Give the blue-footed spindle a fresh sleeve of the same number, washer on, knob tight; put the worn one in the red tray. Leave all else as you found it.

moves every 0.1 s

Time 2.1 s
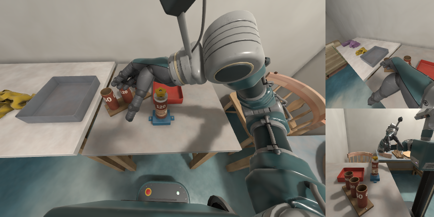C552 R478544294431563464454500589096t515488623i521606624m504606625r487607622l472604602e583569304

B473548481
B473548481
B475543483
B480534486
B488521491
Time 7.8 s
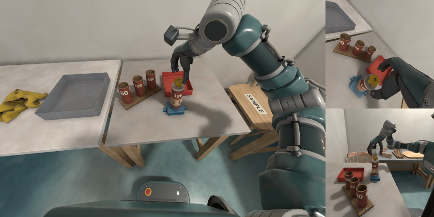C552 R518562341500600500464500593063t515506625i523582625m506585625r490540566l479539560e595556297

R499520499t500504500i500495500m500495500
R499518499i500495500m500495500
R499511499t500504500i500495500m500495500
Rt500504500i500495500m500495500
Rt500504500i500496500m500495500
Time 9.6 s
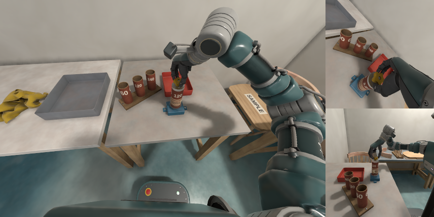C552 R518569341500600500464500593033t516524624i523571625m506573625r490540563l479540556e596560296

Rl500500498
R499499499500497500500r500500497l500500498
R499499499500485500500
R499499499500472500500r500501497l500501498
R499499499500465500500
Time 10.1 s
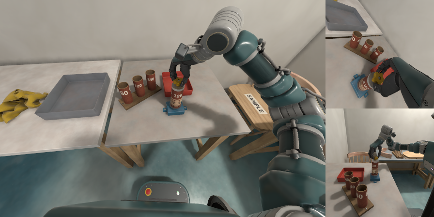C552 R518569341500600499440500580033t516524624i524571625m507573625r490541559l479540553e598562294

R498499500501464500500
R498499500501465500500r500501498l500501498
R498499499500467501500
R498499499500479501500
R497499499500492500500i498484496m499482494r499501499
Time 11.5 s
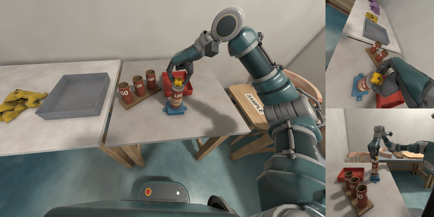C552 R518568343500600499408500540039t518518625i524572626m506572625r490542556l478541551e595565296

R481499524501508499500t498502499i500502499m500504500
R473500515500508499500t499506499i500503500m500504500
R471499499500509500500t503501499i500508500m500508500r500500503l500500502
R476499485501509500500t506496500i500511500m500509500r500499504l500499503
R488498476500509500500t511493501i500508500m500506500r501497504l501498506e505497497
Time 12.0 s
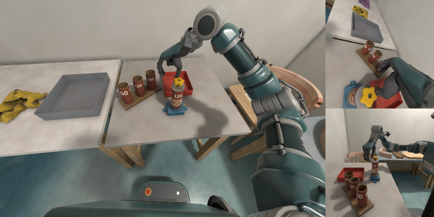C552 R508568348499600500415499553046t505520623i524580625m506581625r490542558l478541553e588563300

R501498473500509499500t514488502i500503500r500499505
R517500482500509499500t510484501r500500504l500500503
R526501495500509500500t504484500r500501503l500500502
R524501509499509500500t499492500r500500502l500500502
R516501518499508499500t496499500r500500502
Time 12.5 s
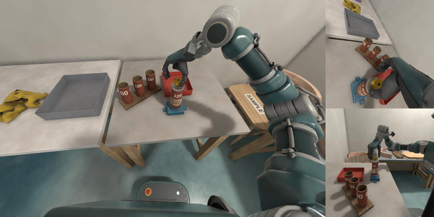C552 R515568343499600500424500565064t521505624i524583625m506583625r490541564l478540558e595563296

R504500523500508499500t495505500
R493499523501508499500t495506500r500500501
R482499516501508500500t496509500
R475499506500508500500t500512500
R476499492500508500500t506512501
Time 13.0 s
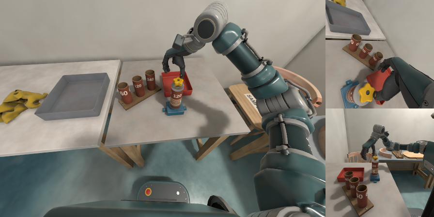C552 R512568353500600499434501575062t505507623i524583625m506583625r490540566l478540559e589561300

R482498480501508500500t511509501
R495499472500509500500t516501502
R510500473500509500500t514492502
R523501485500509500500t507488501
R528501498500508500500t501487501
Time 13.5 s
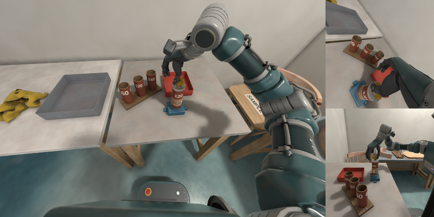C552 R513567344500600500446500584050t524518624i524583625m506583625r490540566l478540559e594561298

R524501512500508499500t495488500
R516501522500508499500t494493500
R501500525500508500500t493500500
R488499523500508500500t492506500
R477499512501508500500t495510500e482493514
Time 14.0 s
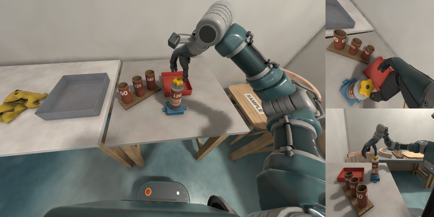C552 R518568354500600499459501591068t511500624i524583625m506583625r490540566l478540559e591560299

R472499498501508500500t502512501
R478499484501508500500t509511501
R486498474500509500500t518507503
R500499470500509500500t518495503
R516501475500509500500t515483503
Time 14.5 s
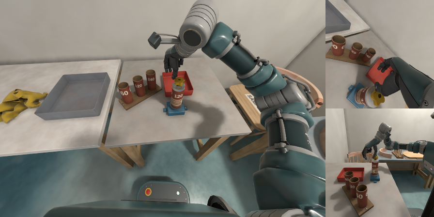C552 R512567347500600500472500596041t517528623i524583625m506583625r490540566l478540559e589557301

R528501489500509500500t506480502
R530501504499509499500t500482500
R521501517499508499500t493489500
R509501524500508500500t492497500
R495500524501508500500t491505500
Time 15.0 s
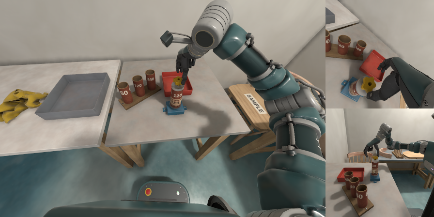C552 R523567351500600499487501599072t520496624i524583625m506583625r490540566l478540559e593558299

R483500518501508499500t496511500
R475500505501509499500t503513500e480493514
R474499491501509500500t510511501e485489510
R480498479501508501500t519507502e496485503
R490499470501509500500t520496503e505484498
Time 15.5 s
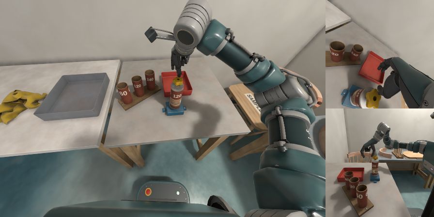C552 R515567352500600500501500600040t507528621i524583625m506583625r490540566l478540559e585553303

R507501471500509500500t517483503
R523501479500509500500t507477503
R530501495500509500500t501481501
R527501510499509500500t495488500
R515501520499508500500t492497500
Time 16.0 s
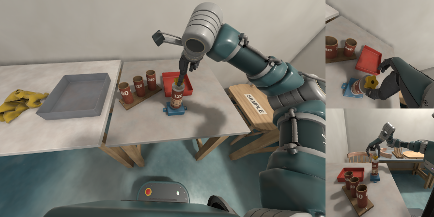C552 R524567347499600500517500599069t527499624i524583625m506583625r490540566l478540559e593552299

R503501525500508499500t491505501
R489500522501508499500t496511501
R477500513501509500500t504513501
R473501497501509500500t510512501
R475501483501509499500t517504501e494455499
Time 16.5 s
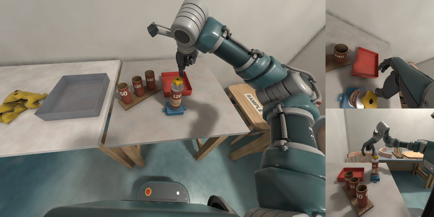C552 R520567354499600499531501595048t508520623i524583625m506583625r490540566l478540559e584550304

R488501472501509499500t513492501e507444489
R505498469501509500500t505490500e513463485
R508499474500506500500t501493500e510479489
R504500480500504500500t498496500e507483491
R499500488t495499500e503489495
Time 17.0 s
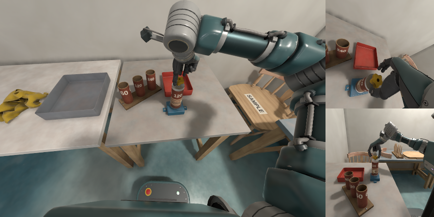C552 R519567342500600500542500591059t521509624i524583625m506583625r490540566l478540559e588530299

Rt494501500
hold
hold
hold
Rt499506500i500495500m500495500
R498499499e500494498
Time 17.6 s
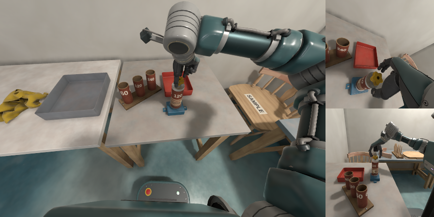C552 R519567341500600500542500591056t515511624i524582625m506582625r490540566l478540559e588529299

Rt500505500i500495500m500495500
Rt500504500i500495500m500495500
Rt500504500i500495500m500495500
Ri500495500m500495500
Rt500504500i500495500m500495500
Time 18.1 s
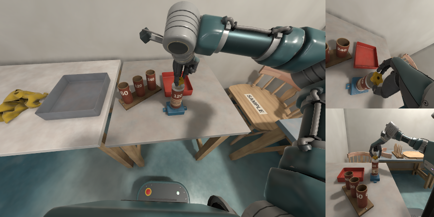C552 R519567341500600500542500591040t515518624i524574625m506574625r490540566l478540559e588527298

Rt500504500i500496500m500495500
Ri500501500m500495500
Rt500504499i500498499m500498499
Rt501512498i499493499m500495498r500500498l501500498
Rt501514497i499491498m500493497r500500497
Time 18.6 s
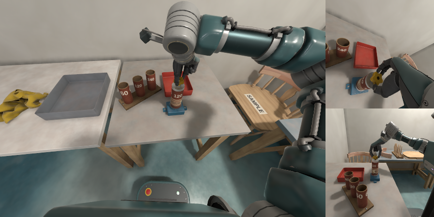C552 R519567341500600500542500591036t515521624i524572625m506571625r490540564l479540558e588527298

Ri499492499l501501497
Rt501514498i499491499m500492498r500500497
Rt501514497r500500497l500500498
R498499499500496500500i499491498l500500498
R498499499500478500500r500500497l500500498e519502487
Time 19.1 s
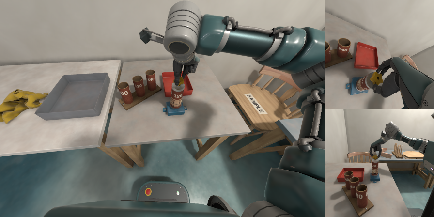C552 R518566341500600500536500593035t515521624i524571626m506571625r490540560l479540555e589527298

R499500498500458500500
R499499497500448501500t502516497r500501497l500501498
R499499498500450501500t502517496i499490498m500491497l500501498
R498497498501469500500t502519495i499488497m500489496l500501498
R498495498500489500500t502520495r500501499
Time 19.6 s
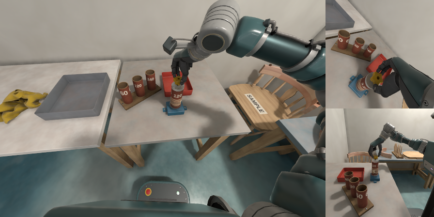C552 R518566341500600500465500594034t515522624i524572625m506571625r490541557l478542552e602535288

R498496498
Rr499501499
hold
R499499498500500500500
hold
hold
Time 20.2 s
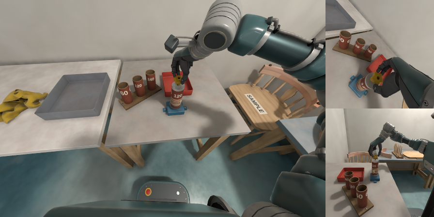C552 R519565341500600500464500593034t515522624i524572625m506571625r489542556l478542551e603535288

R498491498
R498482498
R498476498
R500476500
R510477501
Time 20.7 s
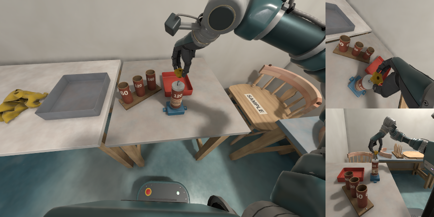C552 R519556341500600500464500593034t515522624i524571625m506570625r489542556l478542551e601531288

R520479502
R533487502
R542497503
R546506503
R544514503
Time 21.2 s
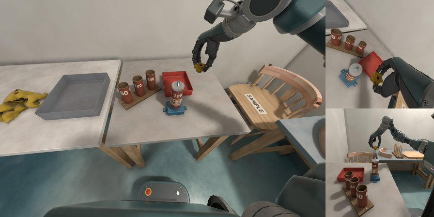C552 R537552343500600500464500593034t515522624i524571625m506570625r489542556l478542551e610535278

R534527502500500500500e520516473
R521540501
R509547500
R502550499
R500550499
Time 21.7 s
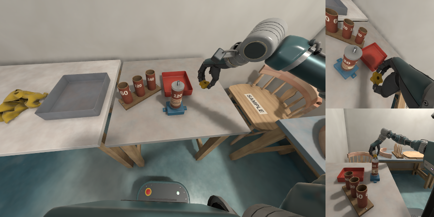C552 R548576344500600500464500593034t515522624i524571625m506570625r489542556l478542551e618545268

R499550499
R499550498
R499550498e503514494
R499546498e502510496
R499540499
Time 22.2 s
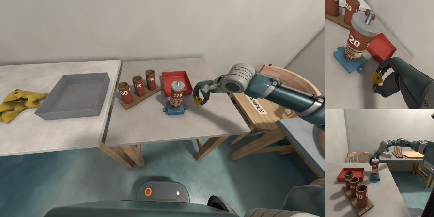C552 R548602343500600500464500593034t515522624i524571625m506570625r489542556l478542551e619552266

R499530499
R499520499
R499513499
R499509499
R499505499
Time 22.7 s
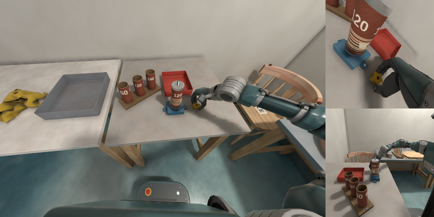C552 R548611343500600500464500593034t515522624i524571625m506570625r489542556l478542551e619556266

R499501499
hold
hold
R499502499
R499503499
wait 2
R499501499t501511498i499494499m500495499
R498500498t500501500i500500501m500500501
Rt500499500i500501500m500501500
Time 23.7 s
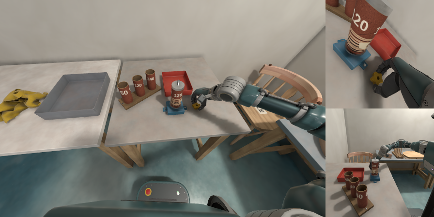C552 R548611344500600500464500593036t515521624i524572625m506571625r489542556l478542551e619556266

Rt500499500i500501500m500501500
Rt500498500i500502499m500502499
R499498499t500498500i500503500m500503500
R499489499t500492500i500508500m500510500r500500503l501498502
R499478499t500487500i500513500m500514500r500499504l500499503
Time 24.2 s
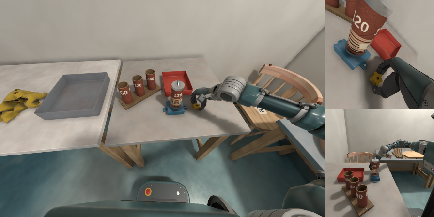C552 R548610343500600500464500593045t515517624i524576625m506576625r490542557l478541552e619555266

R499467499t500490500r501497505l501498506
R499457500r500499505
R499451500r500500504l500500503
R499449500i499501500r500501503l500500502e498483503
R499449500r500500502l500500502e498481503
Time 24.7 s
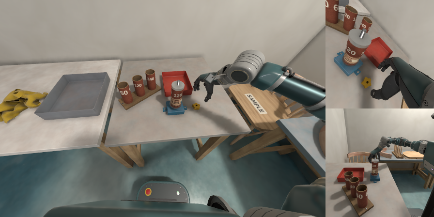C552 R548588343500600500464500593066t515507624i524587625m506587625r490541564l478540558e619549266

R498449500r500500502
R495450499
R489451499r500500501
R475460497
R463471496
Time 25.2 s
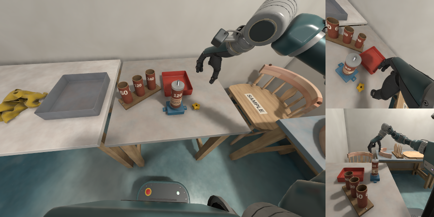C552 R543562343500600500464500593066t515506624i523587625m506587625r490540566l478539559e614539273

R454484496
R452496496e478486527
R456510495
R465520495
R479528497
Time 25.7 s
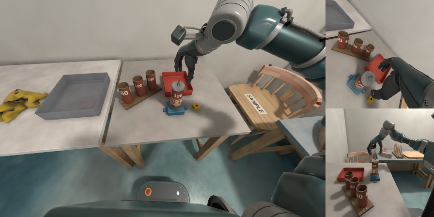C552 R521563341500600500464500593066t515506624i523587625m506587625r490540566l478539559e604535287

R492529499
R498524499
R499516498
R499508498
hold
